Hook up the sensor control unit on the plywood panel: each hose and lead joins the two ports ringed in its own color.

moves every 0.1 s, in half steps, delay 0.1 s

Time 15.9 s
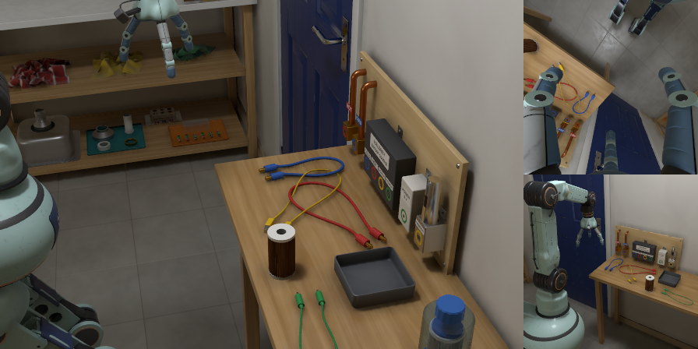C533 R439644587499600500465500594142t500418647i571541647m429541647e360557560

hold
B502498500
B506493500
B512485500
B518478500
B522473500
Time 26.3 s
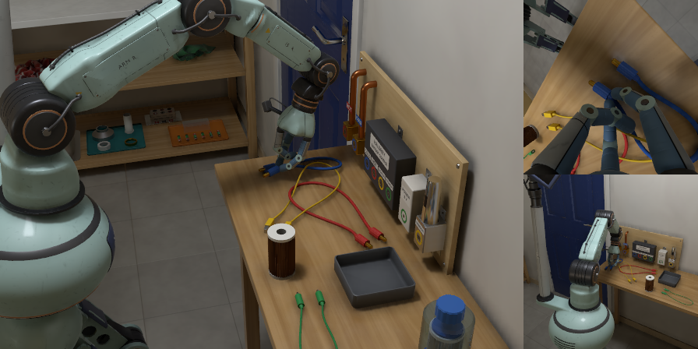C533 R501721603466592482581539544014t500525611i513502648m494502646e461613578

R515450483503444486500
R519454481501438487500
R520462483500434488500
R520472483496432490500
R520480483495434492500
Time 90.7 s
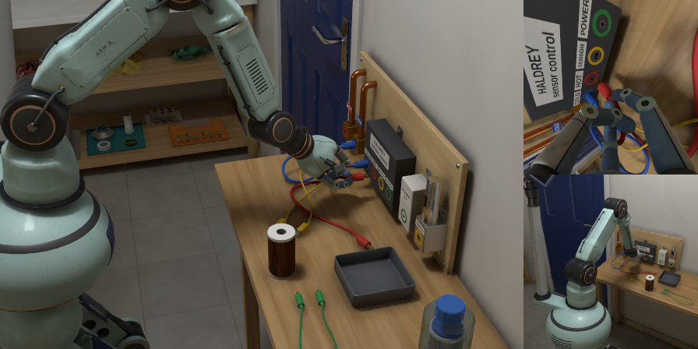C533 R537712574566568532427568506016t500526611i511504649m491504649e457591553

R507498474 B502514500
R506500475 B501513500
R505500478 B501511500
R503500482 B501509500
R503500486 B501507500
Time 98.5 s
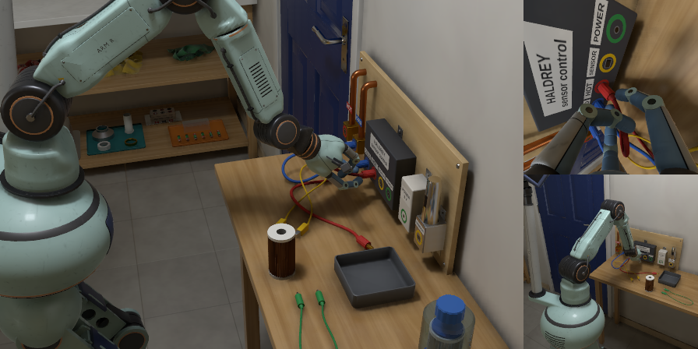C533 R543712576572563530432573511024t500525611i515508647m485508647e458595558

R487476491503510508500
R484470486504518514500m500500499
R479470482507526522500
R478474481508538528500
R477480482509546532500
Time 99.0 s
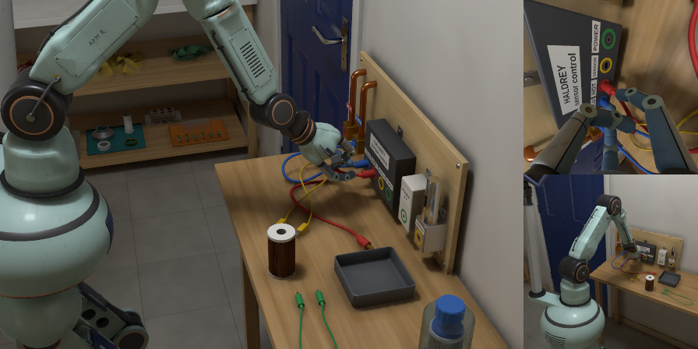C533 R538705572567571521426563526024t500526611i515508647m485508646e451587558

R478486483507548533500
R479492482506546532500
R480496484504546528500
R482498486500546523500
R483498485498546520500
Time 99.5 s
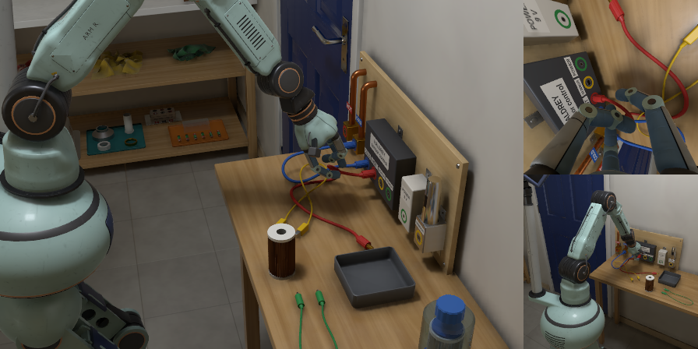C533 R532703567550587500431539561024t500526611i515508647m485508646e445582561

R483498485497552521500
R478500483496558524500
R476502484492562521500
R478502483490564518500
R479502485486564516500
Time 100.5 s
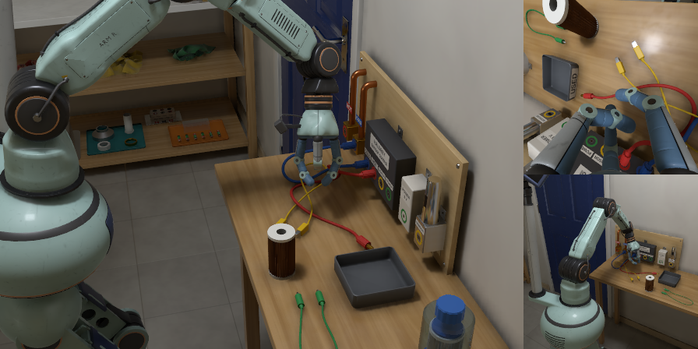C533 R519705557494588453513547587024t500526611i515508647m485508646e455594570

R486542490475542509500
R490550495478532507500
R493552497484522505500
R497546499490512504500
R500534500495506503500
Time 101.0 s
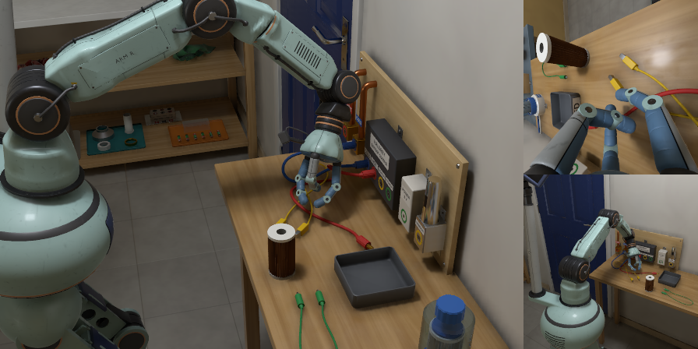C533 R515716555471577443534564569024t500526611i515508647m485508646e466613574

R500522500
R500512500
R500504500499500498500
hold
R500500500500500500500
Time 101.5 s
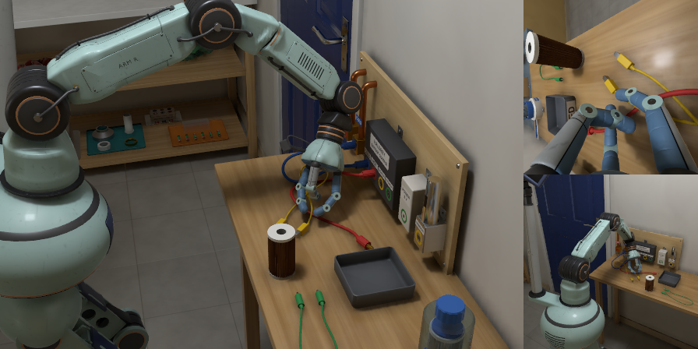C533 R515720555470575441535566567024t500526611i515508647m485508646e468619575

hold
hold
R496508493500502500500
R493516485
R491526482500502500500
R490530485500502500500
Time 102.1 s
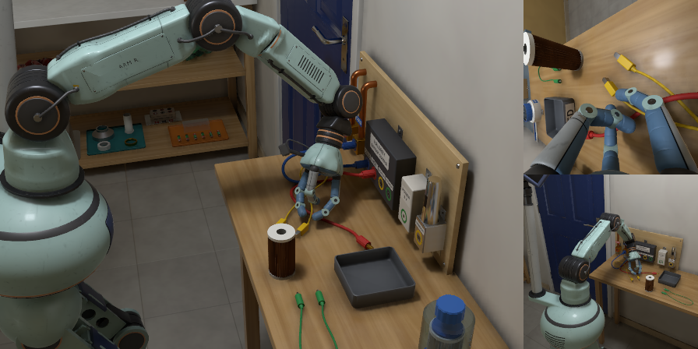C533 R514723553469575442536566566024t500526611i515508647m485508646e468619574

R495524492
R501514497
R500508500
R500504500
Ri501501500
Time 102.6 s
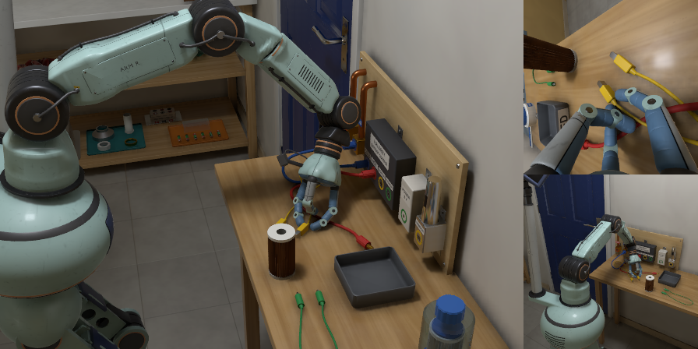C533 R513727551469575442536566566023t500526611i514507647m485508646e469622573

Ri501503500m500501501
R500500500i502504500
Ri502505500m500502502
Ri502504501m499503502
hold
Ri492496502m509496499
Ri489494500m513494498
Ri491495500
Ri493497499m509496498
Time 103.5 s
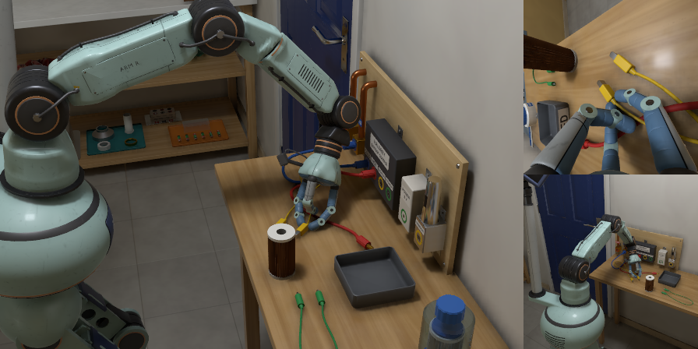C533 R513727551469575442536566566017t500526611i511507648m491506647e469622573

hold
Ri494500498m508499497
hold
hold
hold
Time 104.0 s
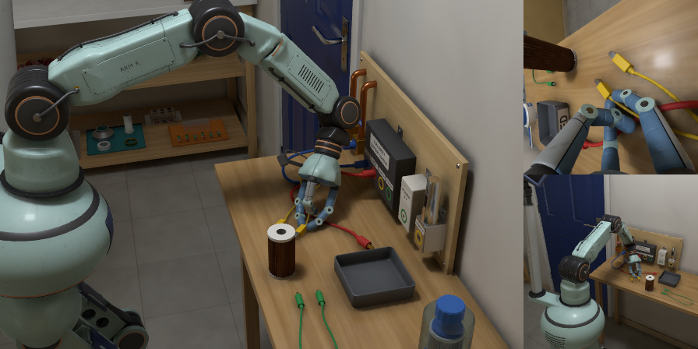C533 R513727551469575442536566566014t500526611i510505649m492504648e469622573

hold
R500492500
R500482500
R500468500
R500454500
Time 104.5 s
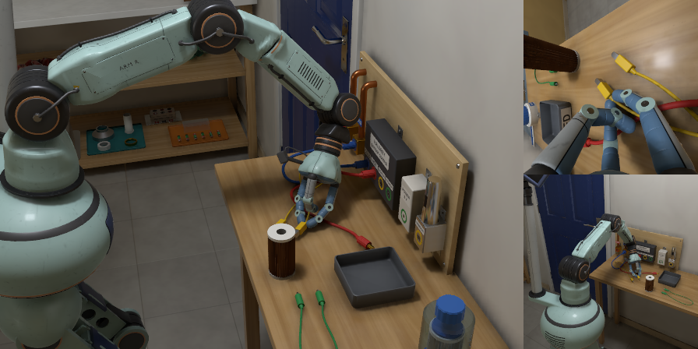C533 R513725551469575442536566566015t500526611i510505649m492504648e469621573

R500444500
R500440500
R500442500
R500448500
R500462500
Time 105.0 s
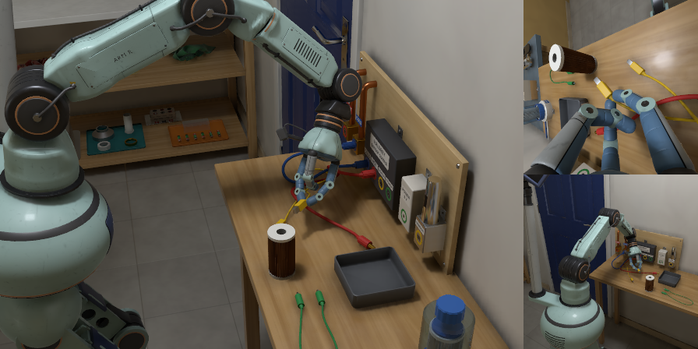C533 R513710551469576442536566566015t500526611i511506649m493504648e465611572

R500476500
R500490500
hold
hold
R500500500
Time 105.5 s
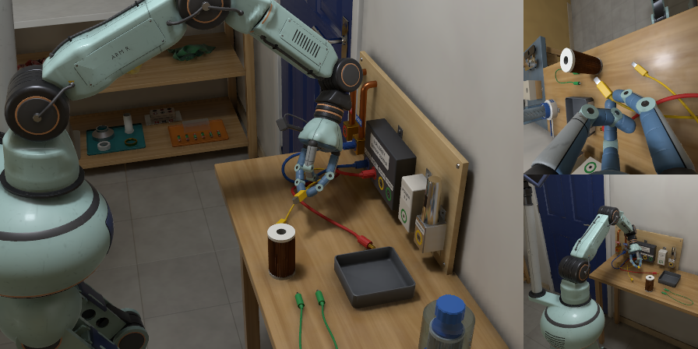C533 R513705551469575442536566566014t500526611i511506649m493504648e464608572

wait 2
R500498500502496499500
R501498502503488498500
R504496502507478493500
R504496502510470489500
R507494503514458484500
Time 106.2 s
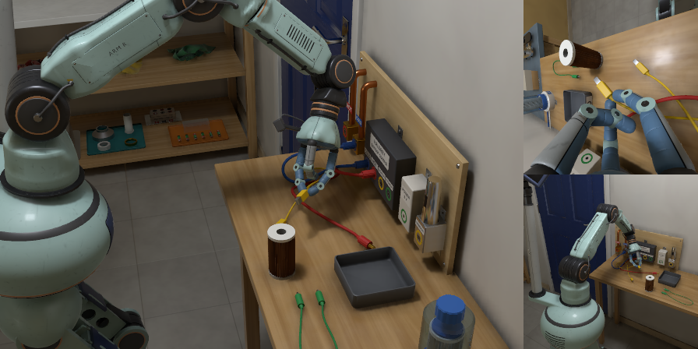C533 R514705552478578442530562572014t500526611i511506649m493504648e461604572

R509494504517448482500
R510494505520444483500
R513496506523442481500
R517496504525442480500
R515496502525444480500
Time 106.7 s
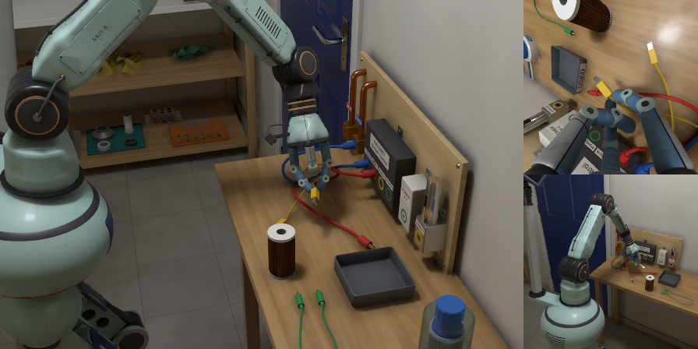C533 R518704553518588456498545589014t500526611i511506649m493503648e449587569

R518496503525446480500
R519498504527448479500
R519498504528450477500
R517500504529450479500
R517502504529452479500
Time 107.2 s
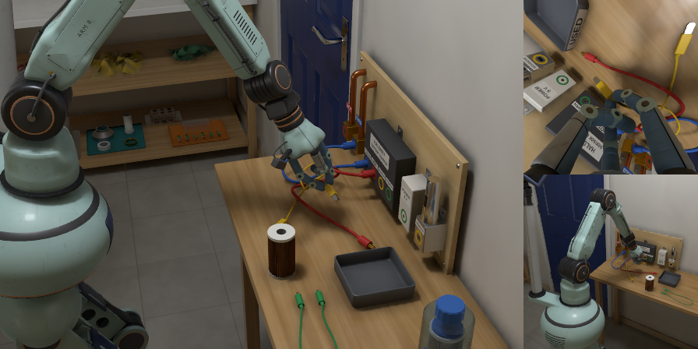C533 R524704555548588495461527588014t500526611i511506649m493503648e442579559

R523502502527456476500
R525504503529456475500
R525506503533456477500
R524510504533456477500
R524516504533456474500
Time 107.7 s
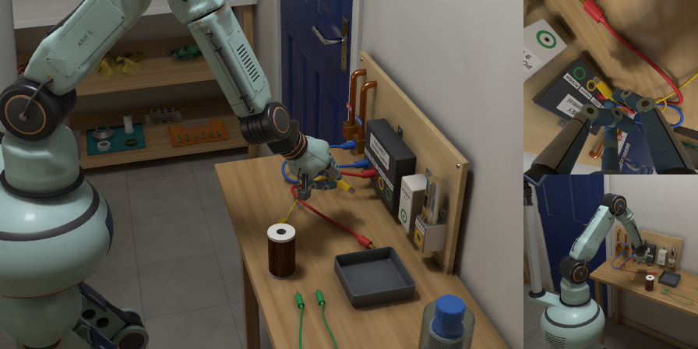C533 R529704558558571540431516571014t500526611i511506649m493503648e448584547

R525520506532458473500
R528520506532460473500
R530522507528462473500
R529524505523466473500
R526524507517474478500
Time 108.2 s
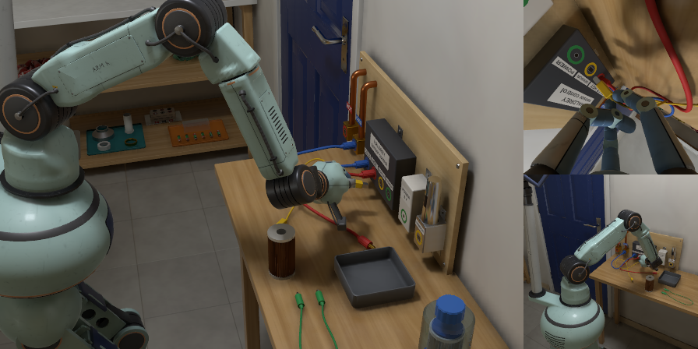C533 R536708561549542577413520545014t500526611i511506649m493503648e462605532

R522520505511484484500
R517514504505490490500
R511510503503494493500
hold
hold
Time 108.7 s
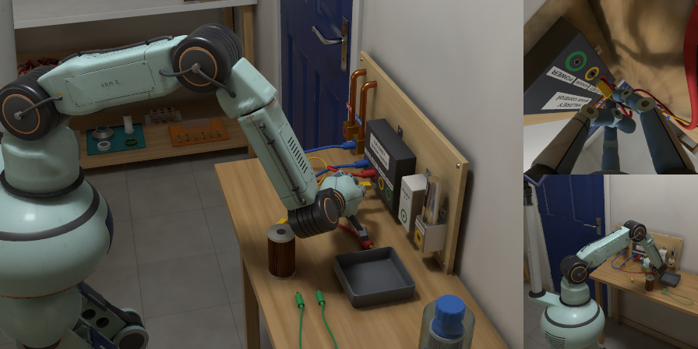C533 R540712562542530585410527535014t500526611i511506649m493503648e469621529

hold
hold
hold
R504502502499496494500
R508504505495492489500
R508506505496490486500
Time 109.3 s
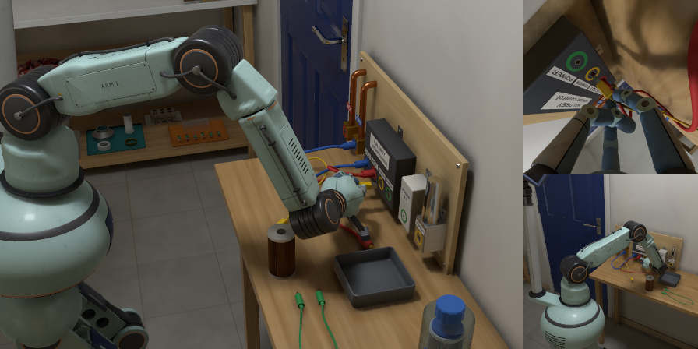C533 R541712563542530586411530533014t500526611i511506649m493503648e469621528

R507506503497492488500
R504504502497496492500
hold
hold
hold
hold
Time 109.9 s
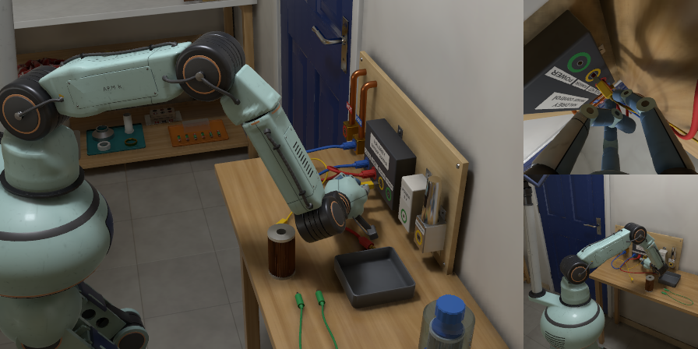C533 R542713564540529587412537528014t500526611i511506649m493503648e470624529

R504498500500498500500
R508498502
R509500504
R508500502
R507500500
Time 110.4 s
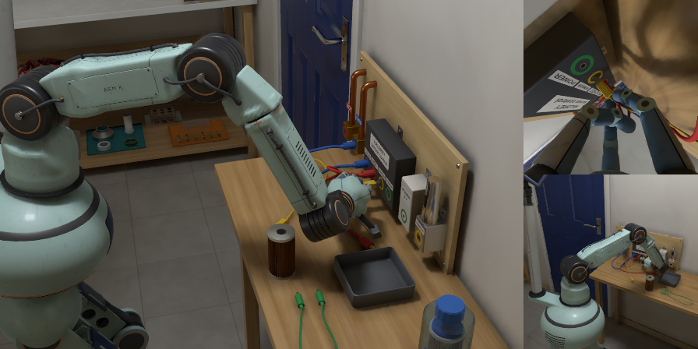C533 R543713564539529587411537527014t500526611i511506649m493503648e470625529

R506500501
hold
R503500501
hold
hold
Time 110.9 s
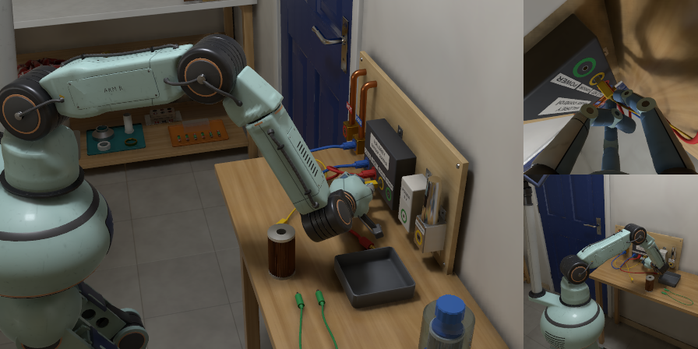C533 R544713564539529587411537527015t500526611i511507649m494504648e470626529

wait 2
R506500501
R508500502
R511500503
R514498503
R515498502
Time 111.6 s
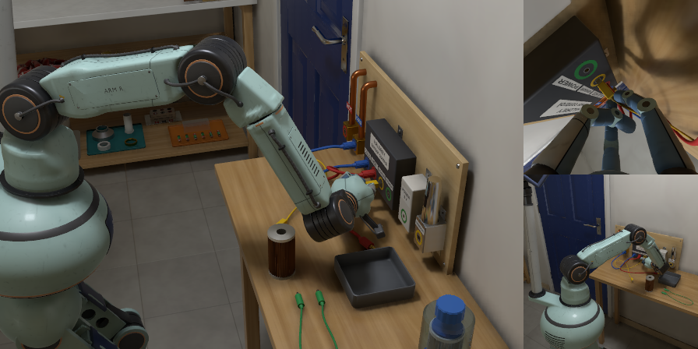C533 R545713564539529587411537527016t500526611i511508649m493505648e470626529

R517498501
R519498500
R520498502
Ri495492497m507493496
R511500503
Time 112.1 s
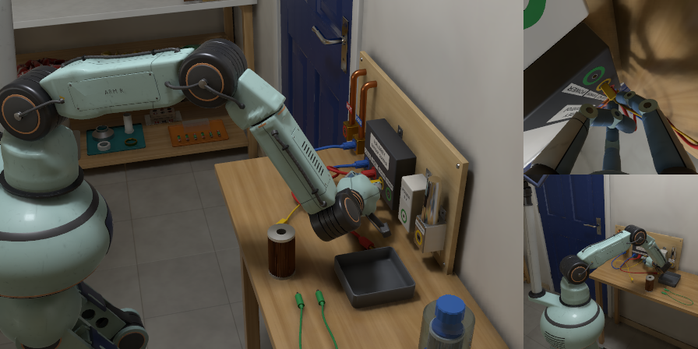C533 R548712564539529588411537527019t500526611i510512649m493509649e471628529

R511500503499502498500
hold
hold
R504500502
R498502504
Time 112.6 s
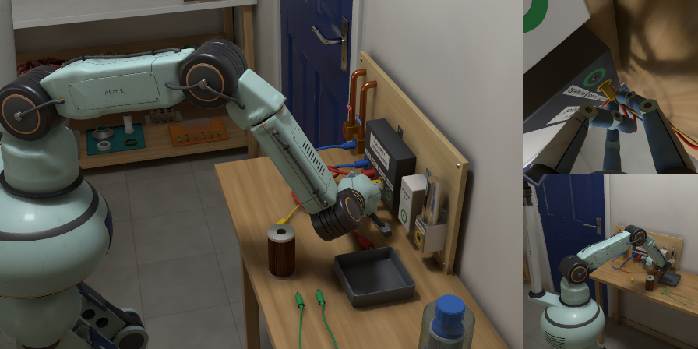C533 R548712564539530587411537527020t500526611i510513649m493509649e471628529

R493502504
R492502503i494494497
R496502500i494497497m507498497
R497500499i493499497m506500497
Rm506501498
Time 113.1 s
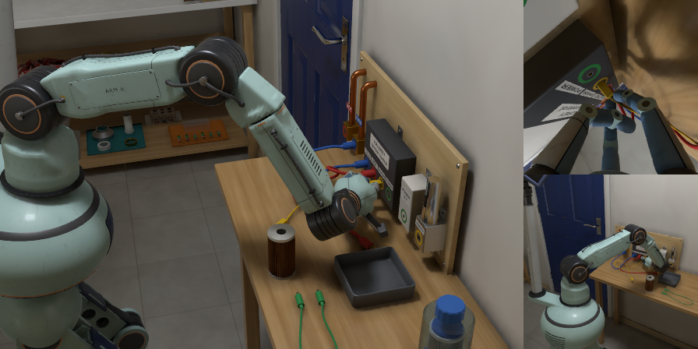C533 R547713565539529587411537527015t500526611i511507649m494503648e471627529

Ri493500498
Ri502501500m493504500
Ri504502500m489506500
Ri505503499
Ri503502499m493504500
Ri501501499m499501499
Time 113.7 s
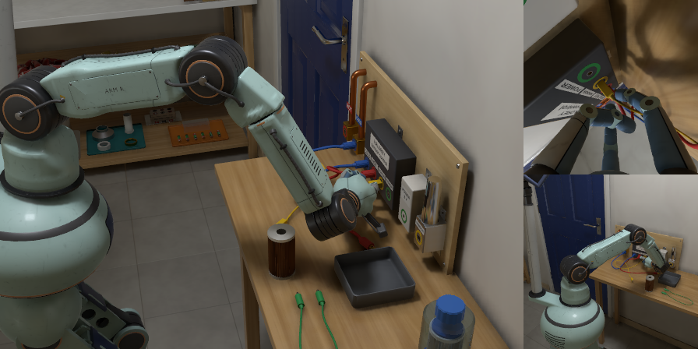C533 R546713564539529587411537528024t500526611i515509648m485509648e471627529

hold
Ri499500499
Ri500500499
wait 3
R500498496
R498494489
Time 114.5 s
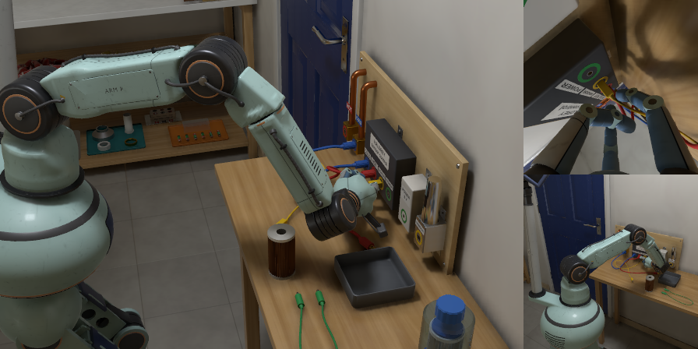C533 R546713564539529587411537527025t500526611i515509647m484509647e471627529

R494486480497502499500
R490478473492502495500
R488470465486496490500
R486462459481490481500
R486460459473484472500
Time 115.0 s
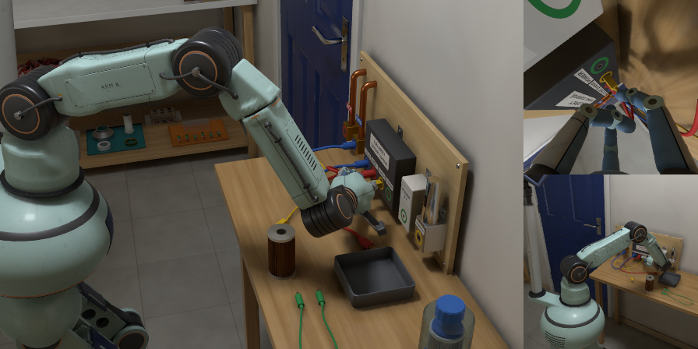C533 R545708558541533585413542525025t500526611i515509647m484509647e468621527

R488464462465478467500
R494474468461470463500
R498484471459466462500
R500492474459464462500
R501498476459462462500
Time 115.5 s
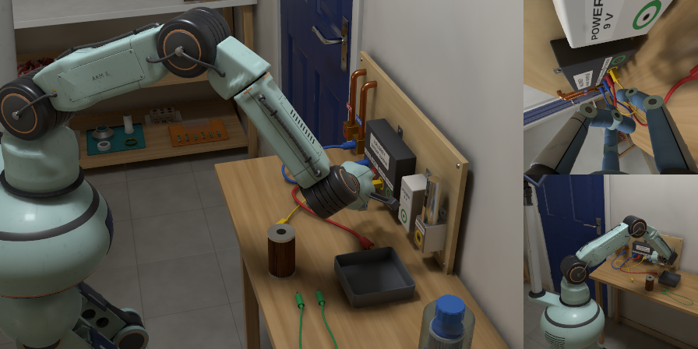C533 R542701549534547581429570489025t500526611i515509647m484509647e463611525

R500500477461460463500
R500498477462458465500
R500500477463458467500
R501500478463456467500
R501500478464454468500
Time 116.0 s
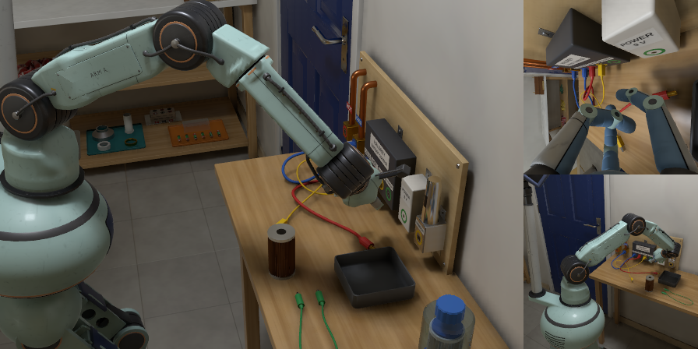C533 R541701542524566571469575441025t500526611i515509647m484509647e462608526

R501500478465452470500
R499500479466452472500
R499500479464452473500
R499500479465450475500
R498500482466448476500
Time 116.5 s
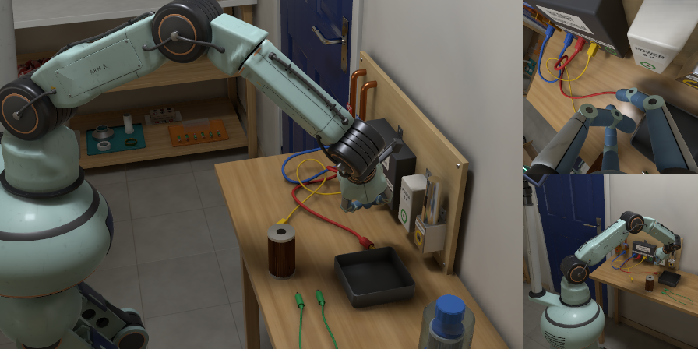C533 R541701535516581556521552417025t500526611i515509647m484509647e462606528

R499500479467446478500
R500500477468446480500
R500502477468446482500
R498502478470446486500
R500500477470444486500
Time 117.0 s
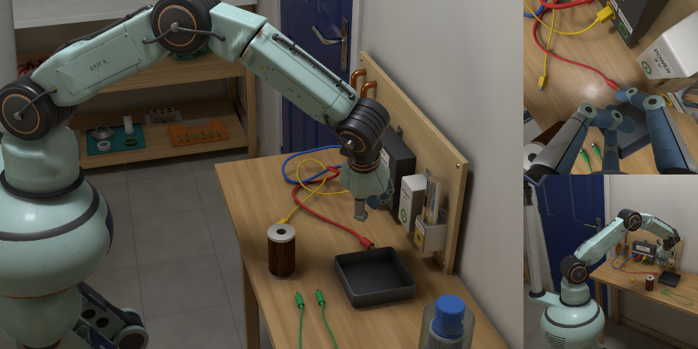C533 R541702529511593536569519430025t500526611i515509647m484509647e461603532

R501500476469444489500
R501500476470442490500
R501500476471442492500
R501500476471442495500
R501500476472442496500
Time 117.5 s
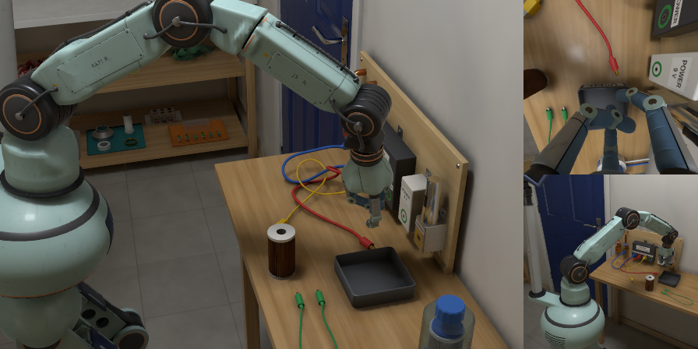C533 R541702522507599515597497474025t500526611i515509647m484509647e461602535

R501500476473442498500
R501502476472442501500
R503502475473440503500
R503502475473440505500
R505504473473440505500
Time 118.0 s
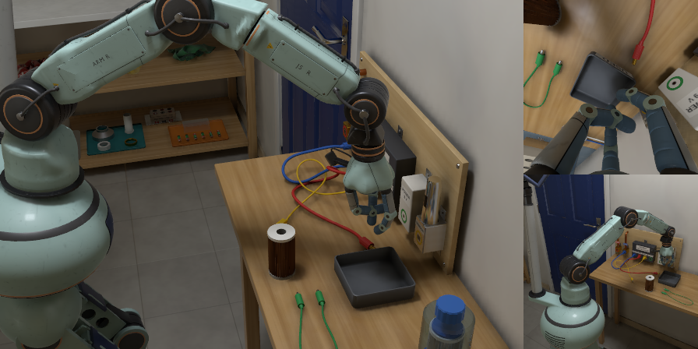C533 R541703514506600493595496531025t500526611i515509647m484509647e461602538

R505508473474440507500
R505510473474442511500
R505512473474442514500
R505512473474442514500
R505512473475442516500
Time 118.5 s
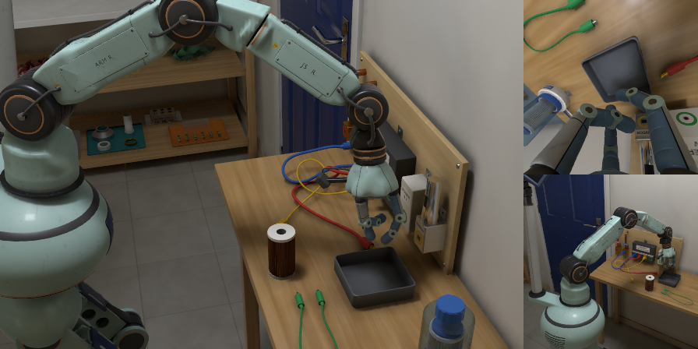C533 R542705506507596473563517576025t500526611i515509647m484509647e463603540

R506514475476442518500
R507518477477442519500
R506524480478446521500
R505528482479450520500
R504530488483460518500
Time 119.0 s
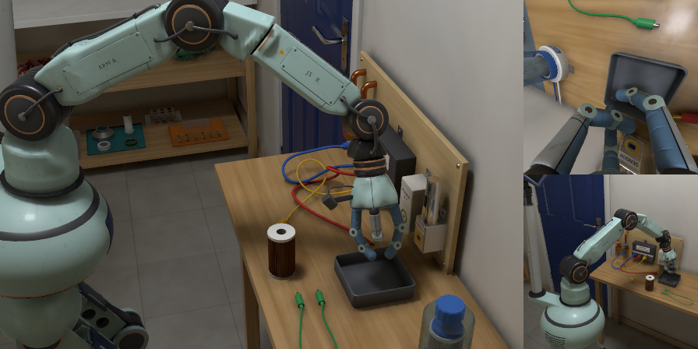C533 R544709499510590458511541590025t500526611i515509647m484509647e465607541

R503528493486468516500
R503524498493478511500
R502518499497488507500
R500510500
hold
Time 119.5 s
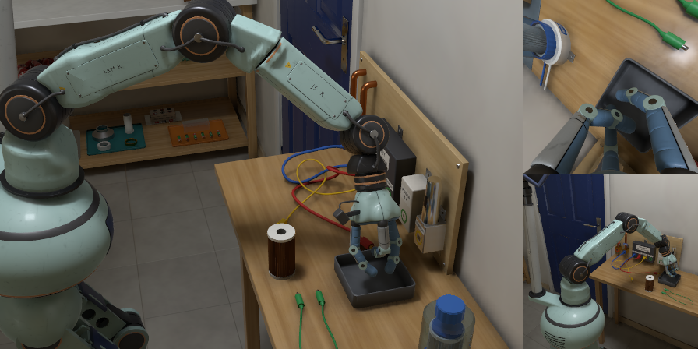C533 R545716497511587452481550585025t500526611i515509647m484509647e467612541

R498500501500500500500
R500500500
hold
hold
hold
R501508497
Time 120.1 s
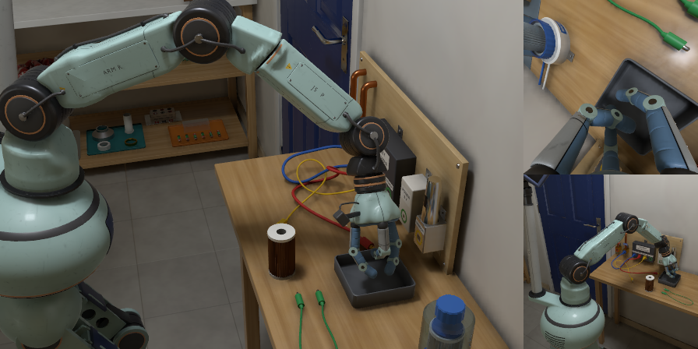C533 R545716497511587452481550585025t500526611i515509647m484509647e468612541

R501518494
R503528489
R504534483
R504526476
R505514471
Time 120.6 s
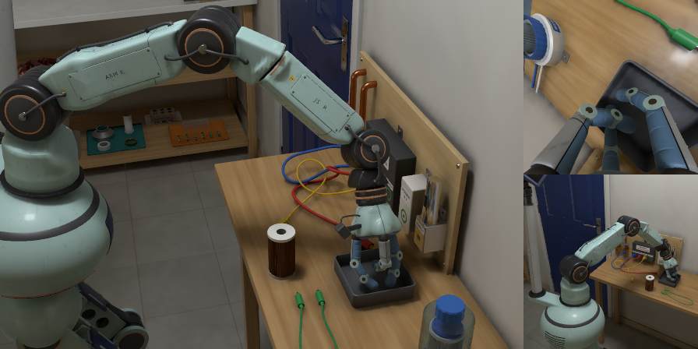C533 R545723494511587452481550585025t500526611i515509647m484509647e469616540

R508506467
R509502466
R508500464
R508500467
R506500475
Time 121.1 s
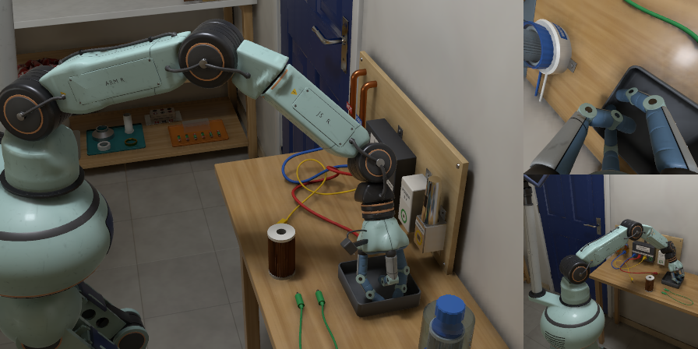C533 R547724485511587452481550585025t500526611i515509647m484509647e470621535

R504500483
R501500490
hold
R500500500
hold
hold
